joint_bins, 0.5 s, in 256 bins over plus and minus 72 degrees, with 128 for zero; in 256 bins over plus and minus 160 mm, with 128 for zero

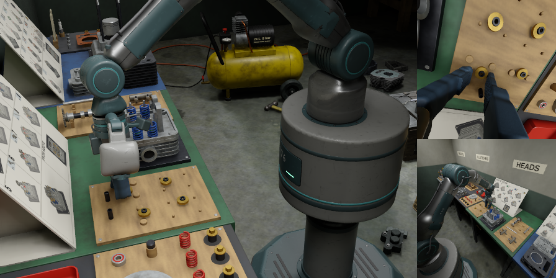R joints -15 41 84 11 53 5, 636 206 17, -1 16 -99, -7 98 16, 29. Torso joints 53. Base. Camera 668 1071 635, -22 -83 -51, -96 27 -4

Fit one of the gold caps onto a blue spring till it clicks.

128 129 128 128 127 128 46 128 128 128 128
